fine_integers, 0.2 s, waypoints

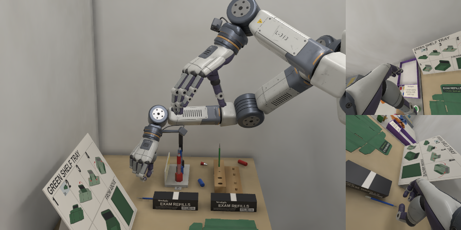R 588 -482 73, 8 -7 -99, 69 73 1, 10, tips 18 29 107, 18 63 108, 6 43 74, -10 40 66, -21 39 60. L 625 -9 452, 0 0 -100, -100 0 0, 96, tips 15 12 123, 21 -106 124, 4 -106 125, -13 -107 122, -28 -104 102. Base. Camera 1090 915 718, -38 -88 -27, -92 40 0
58792,-48188,7282,11205,28242,-448,971,1761,2862,10668,1801,6319,10780,633,4347,7444,-983,4033,6580,-2107,3907,5951,62500,-872,45166,-22213,22208,7,9600,1509,1198,12309,2107,-10567,12423,399,-10621,12529,-1252,-10688,12155,-2813,-10439,10221,0,0,0

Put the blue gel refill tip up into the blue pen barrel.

59975,-48864,5685,8395,29040,-515,1168,1761,2662,10668,1807,6274,10802,632,4349,7455,-1001,4079,6562,-2160,3903,5976,62498,-841,45164,-22214,22224,6,9600,1509,1198,12309,2107,-10567,12423,399,-10621,12529,-1252,-10688,12155,-2813,-10439,10221,1,5,2
